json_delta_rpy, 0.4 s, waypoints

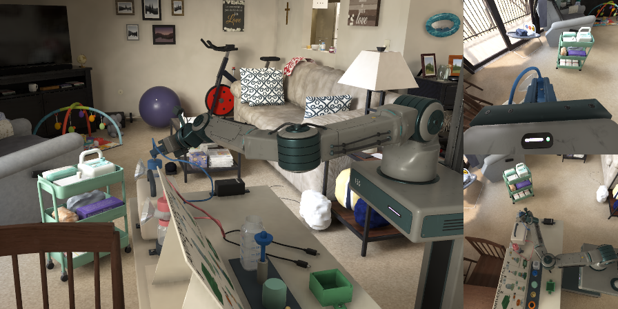R 748 -324 182, 67 -57 -47, -65 -76 0, 12. Base. Camera 754 1007 599, -18 -93 -31, -98 18 1

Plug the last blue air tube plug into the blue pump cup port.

{"arm": {"position": {"x": 1.2, "y": -0.5, "z": -23.6}, "rotation": {"roll": 0.3, "pitch": 0.1, "yaw": 0.1}, "grip": 0.00}}
